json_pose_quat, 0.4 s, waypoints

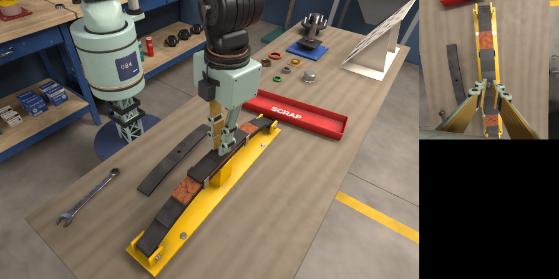R 905 -278 156, 0 0 -100, 98 -19 0, 16. Camera 1173 -673 645, -43 56 -71, 78 62 2
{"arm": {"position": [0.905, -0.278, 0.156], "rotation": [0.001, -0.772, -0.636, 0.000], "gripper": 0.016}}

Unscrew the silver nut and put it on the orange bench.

{"arm": {"position": [0.905, -0.278, 0.155], "rotation": [0.001, -0.527, -0.850, 0.000], "gripper": 0.000}}
